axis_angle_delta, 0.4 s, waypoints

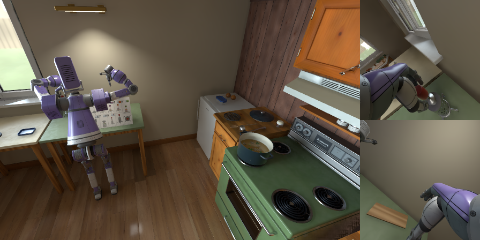R 359 -307 383, 17 0 -98, 98 0 17, 96, tips 15 -12 123, 21 106 124, 4 106 125, -13 107 122. L 575 205 216, 0 0 -100, -24 -97 0, 42, tips 15 -18 124, 24 -76 126, 6 -75 125, -10 -41 66. Base. Camera -1569 -266 1039, 77 -35 -53, -41 -91 2

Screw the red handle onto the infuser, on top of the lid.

right position: 0.0 0.0 0.0
left position: -0.1 0.0 0.0; rotation: 0.09 0.14 0.99 1.7; thumb: 0.0 0.0 0.0; index: 0.0 0.0 0.0; middle: 0.0 0.0 0.0; ring: 0.0 0.0 -0.1
